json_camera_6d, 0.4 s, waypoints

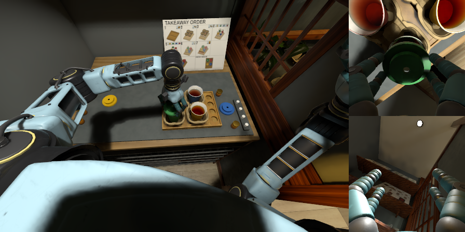R 311 -116 136, -29 -63 -72, 91 4 -41, 85, tips 18 -50 131, 19 50 131, -19 50 131, -19 -50 131. L -8 -44 565, 0 50 87, 75 57 -33, 73, tips 19 44 131, 19 -45 131, -19 -45 131, -19 44 131. Base. Head 17 60. Camera 1470, 0 -50 -87
{"right": {"position": [0.311, -0.116, 0.136], "rotation": [-0.288, 0.775, -0.563, 0.913, 0.045, -0.406], "gripper": 0.085, "thumb": [0.018, -0.050, 0.131], "index": [0.019, 0.050, 0.131], "middle": [-0.019, 0.050, 0.131], "ring": [-0.019, -0.050, 0.131]}, "left": {"position": [-0.008, -0.044, 0.565], "rotation": [0.660, -0.651, 0.375, 0.751, 0.572, -0.328], "gripper": 0.073, "thumb": [0.019, 0.044, 0.131], "index": [0.019, -0.045, 0.131], "middle": [-0.019, -0.045, 0.131], "ring": [-0.019, 0.044, 0.131]}, "base": [0.000, 0.000, 0.000], "head": [0.299, 1.048]}

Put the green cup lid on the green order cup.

{"right": {"position": [0.311, -0.116, 0.136], "rotation": [-0.289, 0.774, -0.564, 0.913, 0.045, -0.406], "gripper": 0.085, "thumb": [0.018, -0.050, 0.131], "index": [0.019, 0.051, 0.131], "middle": [-0.019, 0.050, 0.131], "ring": [-0.019, -0.050, 0.131]}, "left": {"position": [-0.002, -0.039, 0.585], "rotation": [0.660, -0.651, 0.375, 0.751, 0.572, -0.328], "gripper": 0.057, "thumb": [0.019, 0.032, 0.130], "index": [0.020, -0.026, 0.130], "middle": [-0.018, -0.026, 0.130], "ring": [-0.018, 0.027, 0.130]}, "base": [0.000, 0.000, 0.000], "head": [0.300, 1.048]}
